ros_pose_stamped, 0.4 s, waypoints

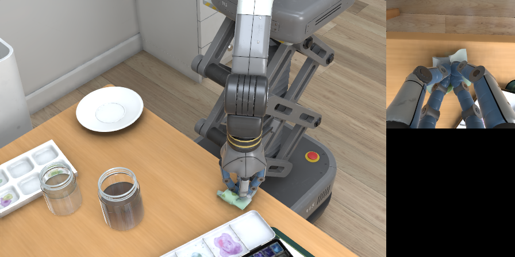R 444 305 16, 3 2 -100, 68 73 4, 0, tips 0 -8 124, 8 0 124, 0 5 125, -7 0 126. Camera 908 681 774, -48 -52 -71, -71 71 -4
pose: {position: {x: 0.4436, y: 0.3046, z: 0.0163}, orientation: {x: 0.365, y: 0.931, z: 0.016, w: 0.012}}
gripper: {position: 0.0000}
thumb: {thumb_x: 0.0000, thumb_y: -0.0077, thumb_z: 0.1242}
index: {index_x: 0.0084, index_y: 0.0000, index_z: 0.1237}
middle: {middle_x: 0.0000, middle_y: 0.0054, middle_z: 0.1251}
ring: {ring_x: -0.0067, ring_y: 0.0000, ring_z: 0.1260}

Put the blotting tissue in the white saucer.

pose: {position: {x: 0.4490, y: 0.2994, z: 0.0148}, orientation: {x: 0.365, y: 0.931, z: 0.015, w: 0.010}}
thumb: {thumb_x: 0.0000, thumb_y: 0.0201, thumb_z: 0.1033}
index: {index_x: -0.0284, index_y: 0.0000, index_z: 0.0914}
middle: {middle_x: 0.0000, middle_y: -0.0304, middle_z: 0.0897}
ring: {ring_x: 0.0333, ring_y: 0.0000, ring_z: 0.0899}
